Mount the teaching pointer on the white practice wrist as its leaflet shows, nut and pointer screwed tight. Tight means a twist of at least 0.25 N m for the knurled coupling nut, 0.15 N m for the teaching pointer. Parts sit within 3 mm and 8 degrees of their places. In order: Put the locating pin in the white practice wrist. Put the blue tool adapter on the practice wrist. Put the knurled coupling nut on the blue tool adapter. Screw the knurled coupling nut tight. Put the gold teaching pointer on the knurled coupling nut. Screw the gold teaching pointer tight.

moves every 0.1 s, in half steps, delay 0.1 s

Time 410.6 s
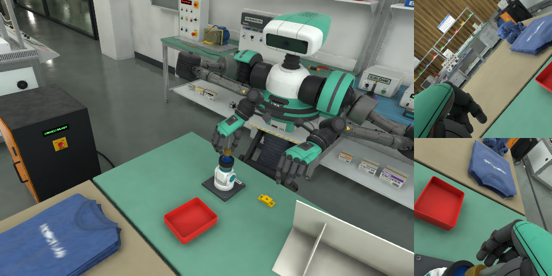C533 R524642449500600500410500457037t514520624i520572625m504571625r488569621l473571609e484585517 L565630398475591468580539546019t515477624i515429625m506457574r490460566l478460559e680613431

hold
Rt500502500
hold
Rt500501500
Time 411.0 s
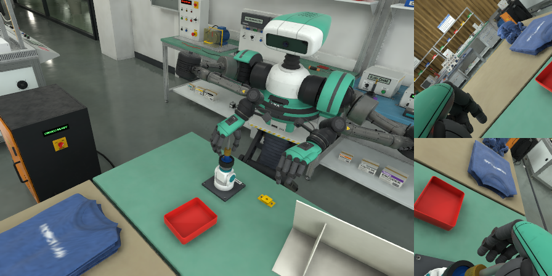C533 R524642449500600500410500457046t515516624i521577625m504577625r488578621l473579609e484585517 L565630398475591468580539546019t515477624i515429625m506457574r490460566l478460559e680613431

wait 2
R502500502500462500500
R502500502500424498500
R501500504500406498500e460506588
R501498504500404498500
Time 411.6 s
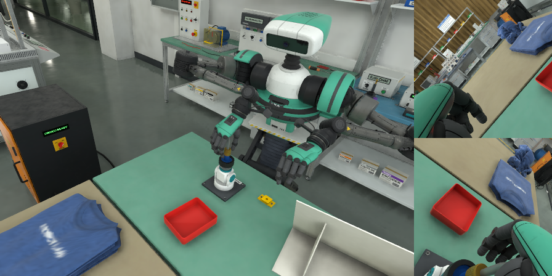C533 R524642449500600501429501430045t515517624i521577625m504577625r488578621l473579609e481586523 L565630398474591468580539546019t515477624i515429625m506457574r490460566l478460559e680613431

R502498502500402498500
R502500502500402498500
R502500502498404498500
R500498500497404496500e491516544
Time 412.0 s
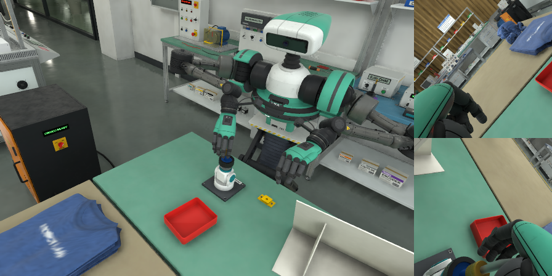C533 R525642450499600501498501400045t515517624i521577625m504577625r488578621l473579609e474591542 L565630398474591468580539546019t515477624i515429625m506457574r490460566l478460559e680613431

R500498500497404496500
R500498500497404496500
R500496500498404498500
R502498500500410498500
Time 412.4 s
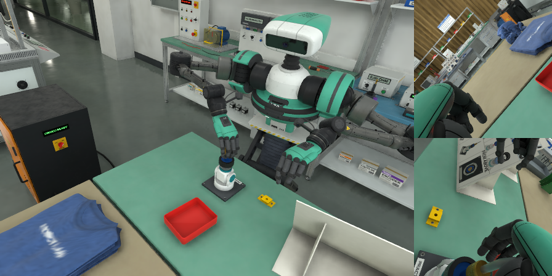C533 R524642450500600500554501416045t515517624i521577625m504577625r488578621l473579609e473593545 L565630398475591468580539546019t515477624i515429625m506457574r490460566l478460559e680613431

R502498500499440496500
hold
hold
hold
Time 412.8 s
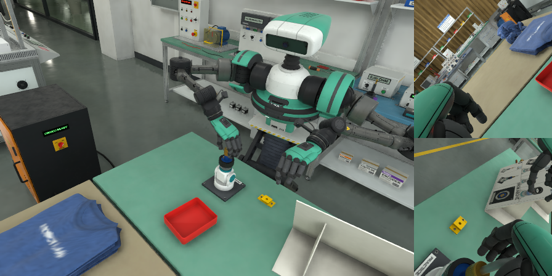C533 R525642450501600500580499440045t515517624i521577625m504577625r488578621l473579609e474598540 L565630398475591468580539546019t515477624i515429625m506457574r490460566l478460559e680613431

hold
Rt500503500i500497500m500497500r500498500l500497500
Rt500505500i500495500m500495500r500495500l500495500
Rt500505500i500495500m500495500l500495500
Rt500504500i500495500m500495500r500495500l500495500
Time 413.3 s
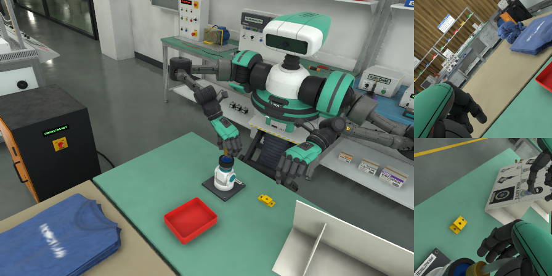C533 R525642450501600500579500439040t515519624i521574625m504574625r488576621l473577609e474598540 L565630398475591468580539546019t515477624i515429625m506457574r490460566l478460559e680613431

Rt500504500i500495500m500495500r500495500l500495500
Rt500504500i500495500m500495500r500495500l500495500
Rt500504500i500495500m500495500r500495500l500495500
Rt500505500i500495500m500495500r500495500l500495500
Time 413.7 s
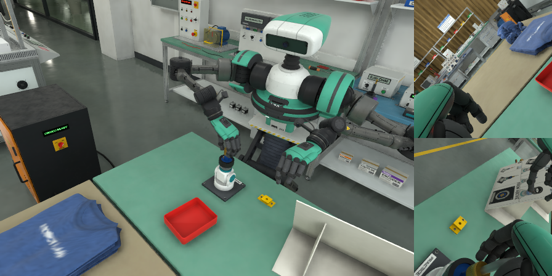C533 R525642450501600500579500439028t515525624i521567625m504567625r488568621l473570609e474598540 L565630398475591468580539546019t515477624i515429625m506457574r490460566l478460559e680613431

Rt500505500i500495500m500495500r500496500l500495500
Rt500505500i500494500m500495500r500495500l500495500
Rt500500499i500500499m500495500r499495500l500495500
Rt500506498i500495498m500498499r500494500l500494500
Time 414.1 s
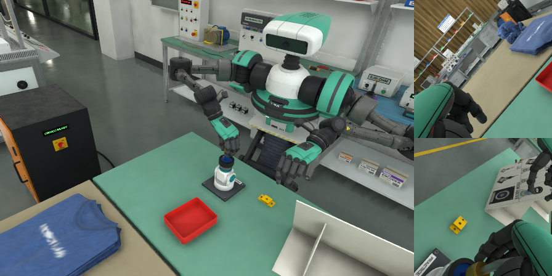C533 R525642450501600500579499439020t515528625i521564626m504562626r488562621l473563609e474598540 L565630398475591468580539546019t515477624i515429625m506457574r490460566l478460559e680613431

Rt502520493i500489496m500496497r500495500
Rt503527491i499485496m501494497
hold
R502498500500510502500i499485495
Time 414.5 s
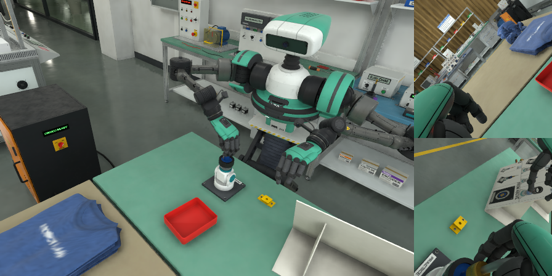C533 R525642450501600500579500439017t515530624i522563625m504561625r488557622l473558609e474598540 L565630398475591468580539546019t515477624i515429625m506457574r490460566l478460559e680613431

R502500500500520502500m500492497e500484510
R502500500500530502500t502525490i499484494
R502500498500536500500t503527489
R502500498500538500500
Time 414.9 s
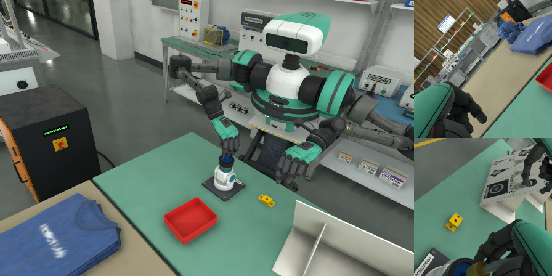C533 R525642450500600500571500430017t515530624i522562625m504561625r488556621l473558609e474595542 L565630398475591468580539546019t515477624i515429625m506457574r490460566l478460559e680613431

R500500498500538500500t504530488i498483494m501491496
R500500498500540502500t505533486i498481493m501490496
R500500498500540502500
R500500498500540502500
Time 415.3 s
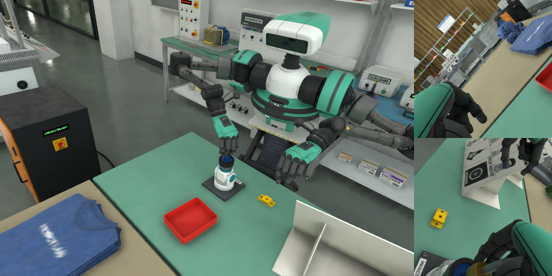C533 R525642450500600500550500413017t515530624i521563625m504561625r488556621l473558609e473593545 L565630398475591468580539546019t515477624i515429625m506457574r490460566l478460559e680613431

R498500498500538500500
R497500496500538500500e502484498
R497500496500540502500
R497500496500540502500
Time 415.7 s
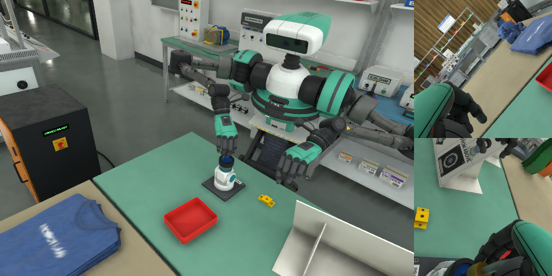C533 R525642450501600500524500403017t512530624i520562625m504562625r488556621l473558609e474591545 L565630398475591468580539546019t515477624i515429625m506457574r490460566l478460559e680613431

R495500497500538502500t509534485i500482493m500490495
R493500497500526502500
Rt512534485i499483493
hold
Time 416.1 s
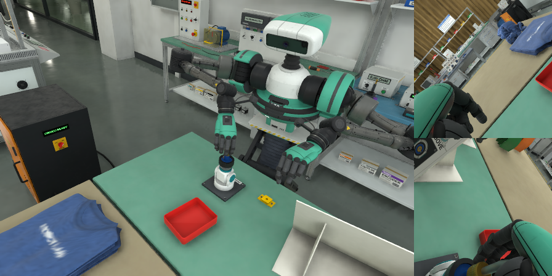C533 R525642450500600500500500400015t510531624i522561625m504561625r488556621l473558609e474589543 L565630398475591468580539546019t515477624i515429625m506457574r490460566l478460559e680613431

hold
R498500498500500500500
Rt513533485
R498500498
hold
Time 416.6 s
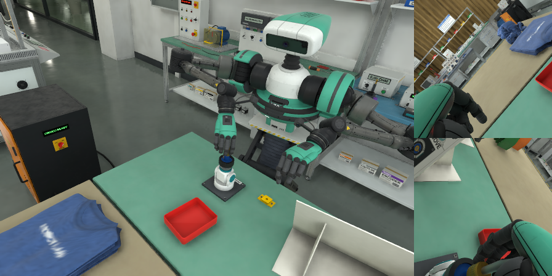C533 R525642450500600500500500400015t510531624i522561625m503561625r488556621l473558609e474589543 L565630398475591468580539546019t515477624i515429625m506457574r490460566l478460559e680613431

Rt509521493i498489496m501494497
Rt501504499i500498499m500499499
R495500497t500499500i500501500m500501500r500501500l500501500
Rt500499500i500501500m500501500r500502500l500502500
Rt500499500i500502500m500502500r500503500l500503500
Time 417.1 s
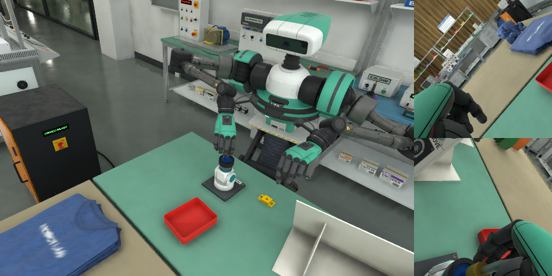C533 R525642449500600500500500400020t511528624i523563625m503562625r488557621l473559609e474589543 L565630398475591468580539546019t515477624i515429625m506457574r490460566l478460559e680613431

Rt500499499i500502500m500503500r500503500l500503500
Rt501494500i500507500m500507500r500509500l500510500
Rt503488500i499512500m500512500r500514500l500513501
Rt504490500i499511500m500511500l500512501
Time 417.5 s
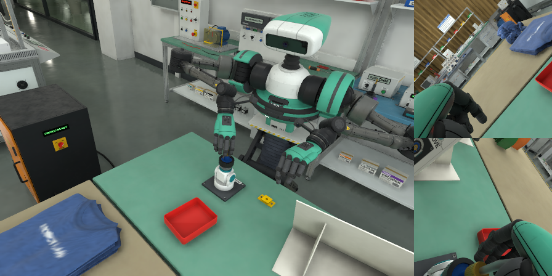C533 R524642449500600500499500400029t511524624i523568625m503568625r488564621l473566609e474589543 L565630398475591468580539546019t515477624i515429625m506457574r490460566l478460559e680613431

Rt503495500r500511500l500510500
Ri499502500r500506500
hold
hold
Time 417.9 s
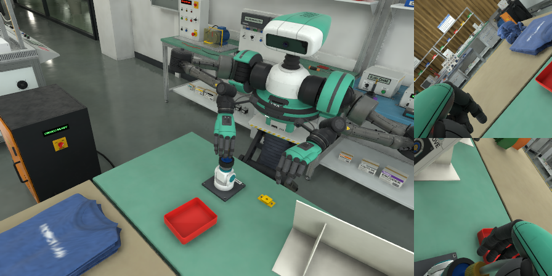C533 R525642449500600500500500400045t515517624i521577625m503577625r488577622l473579610e474589543 L565630398475591468580539546019t515477624i515429625m506457574r490460566l478460559e680613431

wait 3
R500498502500466500500
R500500502502432500500
R500500502500414498500
R500498500500412498500
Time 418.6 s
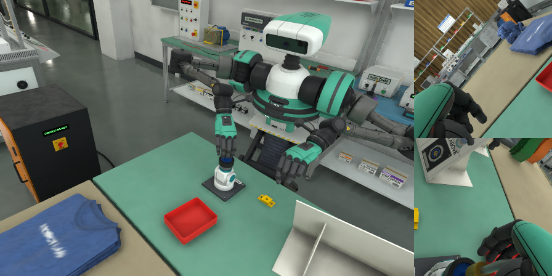C533 R525642450499600501529501404045t515517624i521577625m503577625r488577622l473579610e474592545 L565630398475591468580539546019t515477624i515429625m506457574r490460566l478460559e680613431

R498498500500414498500
R500498500500418498500e503520469
R502498500500446498500
R502498500
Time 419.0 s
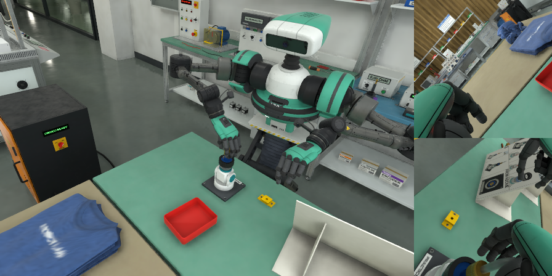C533 R525642450500600501573501432045t515517624i521577625m503577625r488577622l473579610e474596541 L565630398475591468580539546019t515477624i515429625m506457574r490460566l478460559e680613431

hold
hold
Rt500503500i500497500m501498500r500497500l500499500
Rt500505500i500495500m501496500r500495500l500497500
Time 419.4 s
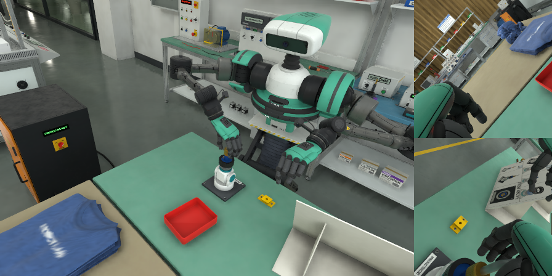C533 R525642450500600501580501439045t515517624i521577625m503577625r488577622l473579610e474596539 L565630398475591468580539546019t515477624i515429625m506457574r490460566l478460559e680613431

Ri500495500m500496500r500495500
Rt500504500i500495500m500496500r500495500l500497500
Rt500503500i500495500m500496500r500495500l500497500
Rt500503500i500495500m500496500r500495500l499497500
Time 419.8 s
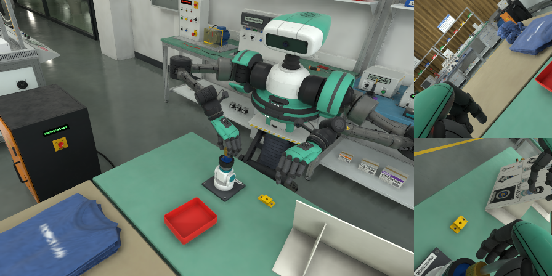C533 R525642450500600501579501439035t515521624i521571625m504572625r488572622l473576610e474596540 L565630398475591468580539546019t515477624i515429625m506457574r490460566l478460559e680613431

Rt500503500i500495500m500496500r500495500l499496500
Rt500503500i500495500m500496500r500495500l500496500
Rt500503500i500495500m500496500r500495500l500495500
Rt500503500i500495500m500496500r500495500l500495500
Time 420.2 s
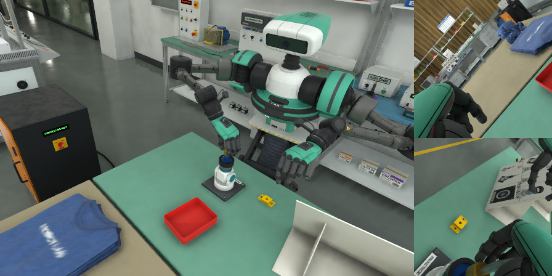C533 R525642450500600501579501439025t515525624i521564626m504566625r488564622l472571610e474596540 L565630398475591468580539546019t515477624i515429625m506457574r490460566l478460559e680613431

Rt500503501i500500499m500496501r500495500l500495500
Rt500504500i500501499m500496500r500495500l500494500
Rt500499500m500495500r500495500l500494500
Rt500502499m500499499r500499500l500495500
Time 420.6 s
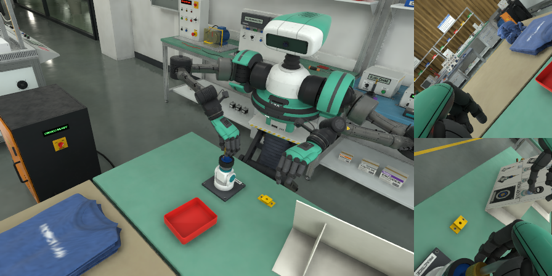C533 R525642450500600501579501439021t515527625i521564625m504562626r488559622l472565610e474596540 L565630398475591468580539546019t515477624i515429625m506457574r490460566l478460559e680613431

Rt501514496i500493498m500497498
Rt502525492i499488497m500494497
Rt502522493
R500500500498510498500t502523492i499488496m501493497
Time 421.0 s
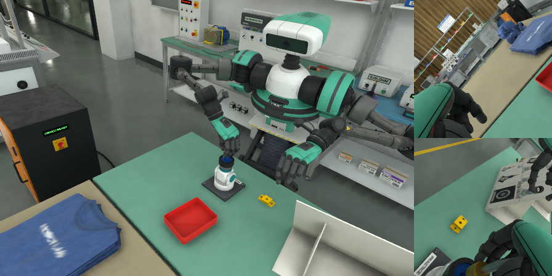C533 R525642450500600501579501439018t515530624i521563625m504562625r488558622l472560610e474596540 L565630398475591468580539546019t515477624i515429625m506457574r490460566l478460559e680613431

R500500500498520498500i500487496
R500500500500530500500
R500500500500536500500
R500500500500540500500t505522492m500492497
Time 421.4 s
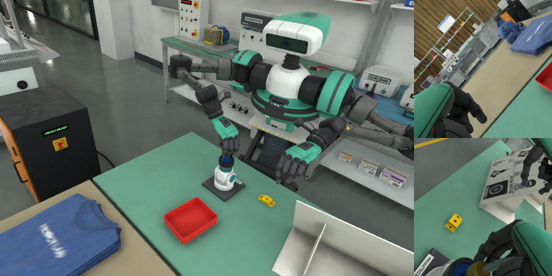C533 R525642450501600500571500430017t513531624i522563625m504562625r488558622l472560610e474596542 L565630398475591468580539546019t515477624i515429625m506457574r490460566l478460559e680613431

R500500498500540500500t506524492m500491497
R500500498500540502500t508527489i498486494m500490496e501480508
R499500496500538502500t510531487i498484494m500489495
R497500496500530500500t512532486m500488495
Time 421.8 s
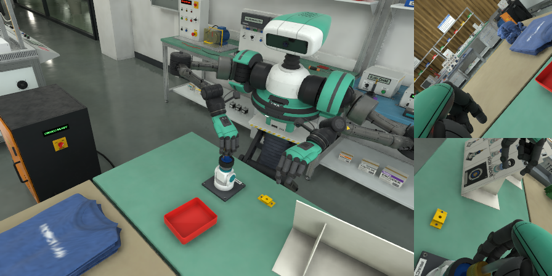C533 R525642450501600500549500413016t510531623i523562625m504563625r488558622l472560610e473593545 L565630398475591468580539546019t515477624i515429625m506457574r490460566l478460559e680613431

R497500496500520500500
R498500498500514500500t513532486i497484494m501490496
R500500498500514502500
R499500496500514502500
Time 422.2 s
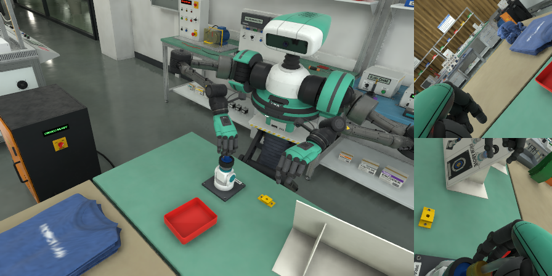C533 R525642450501600500534499406015t510532623i523562625m503562625r488558622l472560610e473591546 L565630398475591468580539546019t515477624i515429625m506457574r490460566l478460559e680613431

R499500496500514500500t514531486i497482493
R500500498500514500500
R498500498500514500500t516532486
R497500496500514502500
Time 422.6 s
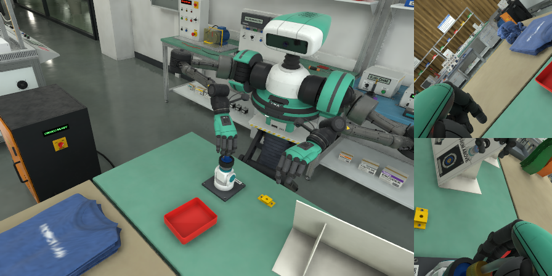C533 R525642450501600499526499403015t510532623i523562625m504561625r488558622l472560610e474591546 L565630398475591468580539546019t515477624i515429625m506457574r490460566l478460559e680613431

R497500496500514502500
R500500500500500500500
Rt517532485
hold
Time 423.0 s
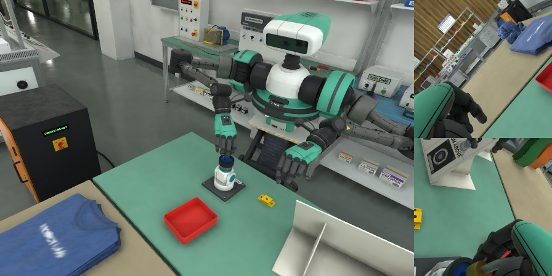C533 R525642450501600499520499402015t510532623i522562625m504561625r488558622l472560610e474591546 L565630398475591468580539546019t515477624i515429625m506457574r490460566l478460559e680613431

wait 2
Rt513529488i498483493m501492497
Rt507514496i498492498m500496499
Rt499500500i500501500m499500500
Rt500499500m500501500r500501500l500501500
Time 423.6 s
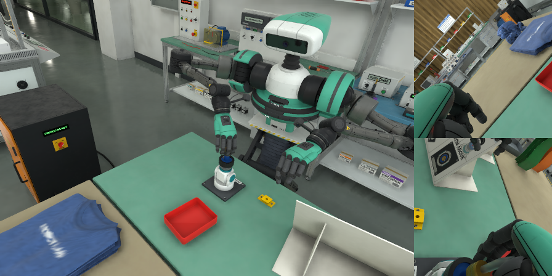C533 R525642450501600499522499402017t512531624i522563625m504562625r488558622l472560610e474591546 L565630398475591468580539546019t515477624i515429625m506457574r490460566l478460559e680613431

Rt500499500i500502500m500502500r500502500l500502500
Rt501499500i500502500m501502500r500503500l500503500
Rt501497500i500504500m500504500r500505500l500505500
Rt502490500i500509500m500509500r500509500l500512500
Rt503488500i499512500m500512500r500513500l500512500
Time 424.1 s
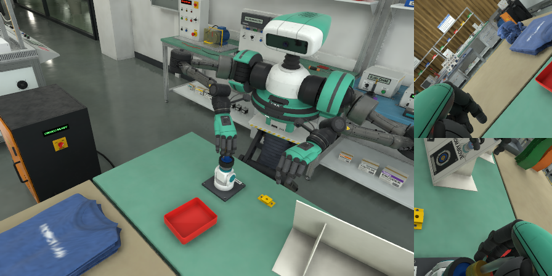C533 R525642450501600499522499402023t512528624i523566625m504565625r488561622l473563610e474591546 L565630398475591468580539546019t515477624i515429625m506457574r490460566l478460559e680613431

Ri499507500l500511500
Rt501496500i499503500r500509500l500507500
hold
hold
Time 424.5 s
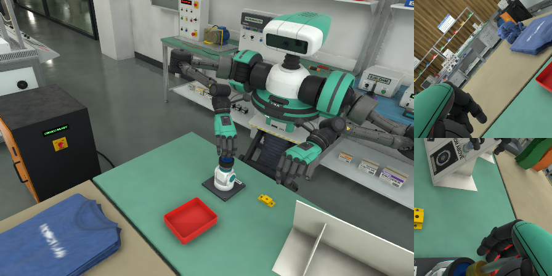C533 R525642450501600499522499402045t515517624i522577625m504576625r488574622l473577610e474591546 L565630398475591468580539546019t515477624i515429625m506457574r490460566l478460559e680613431

hold
R500498500
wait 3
R500486500
R500470500
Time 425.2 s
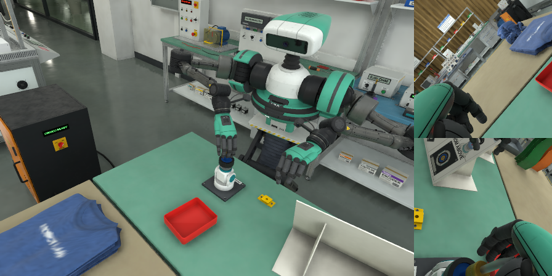C533 R525642450501600499522499402045t515516624i521577625m504576625r488577622l473579610e474591546 L565630398475591468580539546019t515477624i515429625m506457574r490460566l478460559e680613431

R500448500
R498432502498500500500
R485416509483508507500
R464410516468516512500e501482567
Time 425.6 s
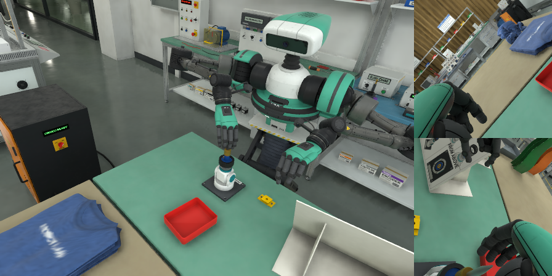C533 R524630450500600498521498402045t515516624i521577625m504576625r488577622l473579610e474588546 L565630398475591468580539546019t515477624i515429625m506457574r490460566l478460559e680613431

R434424530460526513500e503498599
R409446538462532513500
R392468543471534509500
R385478540481536507500
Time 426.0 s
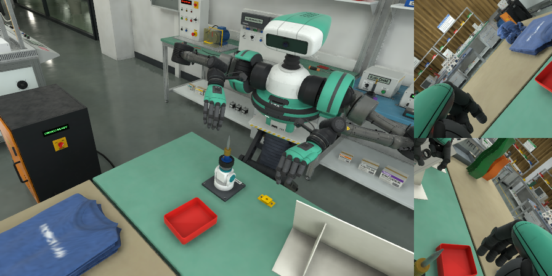C533 R506615457487595471501471404045t515516624i521577625m504577625r488577622l473579610e475590570 L565630398474591468580539546019t515477624i515429625m506457574r490460566l478460559e680613431

R381488539491536506500
R385496538494536503500
R398502534496532503500
R416506529496526503500
